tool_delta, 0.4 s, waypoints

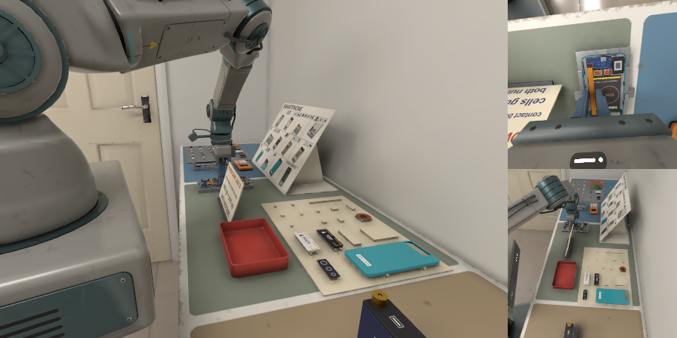R -103 290 835, 0 100 -3, -26 3 97, 13. Base. Camera 323, 0 29 96, 100 -1 0

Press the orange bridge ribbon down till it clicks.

R500499495 B500500500
